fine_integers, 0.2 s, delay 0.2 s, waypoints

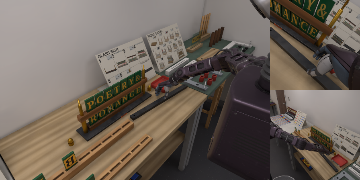R 513 -409 43, 1 24 -97, 100 -2 1, 41, tips 13 13 105, 18 66 105, 4 66 105, -10 66 102, -23 68 92. Base. Camera 85 403 729, 50 -65 -58, -80 -61 -1
51346,-40912,4280,-21218,-20763,-2633,4053,1288,1273,10479,1800,6578,10546,361,6596,10523,-998,6602,10241,-2333,6790,9180,0,0,0

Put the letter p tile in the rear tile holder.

51344,-40917,4238,-21134,-20917,-2729,5990,1287,-37,10529,1900,7996,10596,411,7749,10623,-955,4589,8983,-2133,5390,8830,-13,0,1
